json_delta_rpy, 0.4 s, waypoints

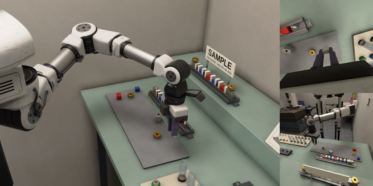R 660 -212 93, 0 -1 -100, -42 -91 0, 19. Base. Camera 5 -752 751, 58 63 -52, 74 -67 1

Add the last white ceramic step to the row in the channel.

{"arm": {"position": {"x": 39.8, "y": 17.8, "z": 0.4}, "rotation": {"roll": -0.5, "pitch": 0.0, "yaw": 41.7}, "grip": 0.10}, "base": {"forward": 0.2, "left": 0.0, "turn_left": 0.0}}
